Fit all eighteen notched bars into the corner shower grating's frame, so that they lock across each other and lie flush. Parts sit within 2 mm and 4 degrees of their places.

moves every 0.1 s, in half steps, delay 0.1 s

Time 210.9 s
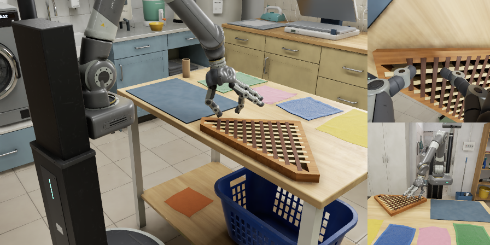C524 R535624569524597497596476487047t500463677i530625657m500533678r470625657e444493564

R510378487499500504500t500502499
R519386479499500508500
R529418466500500512500
R537454457502500516500
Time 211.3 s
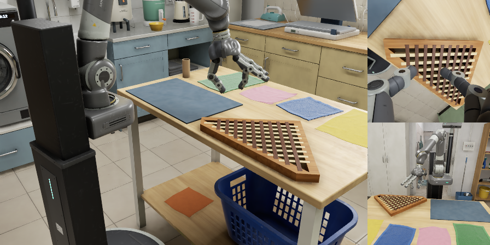C524 R538602566521598497597479487046t500464676i530625657m500533678r470625657e436490557

R542480452501500520500
R542496452499500518500
R525502469500500510500
R507500491
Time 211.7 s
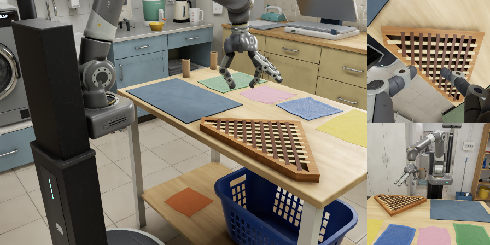C524 R546599555507600498599493487046t500464676i530625657m500533678r470625657e449494562

hold
hold
hold
hold
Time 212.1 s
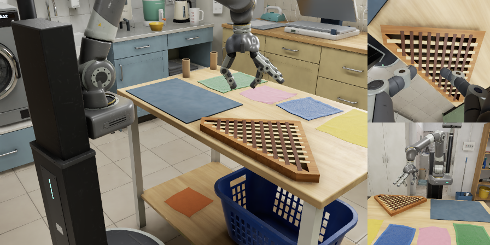C524 R546598555507600498599493487046t500464676i530625657m500533678r470625657e449494562

hold
hold
hold
hold
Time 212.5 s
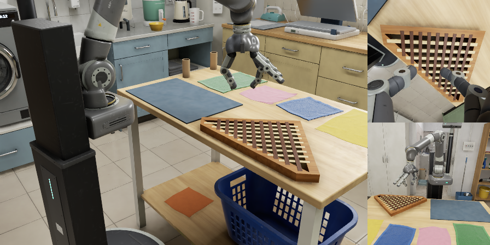C524 R546598555507600498599492487046t500464676i530625657m500533678r470625657e449494562

hold
hold
hold
hold
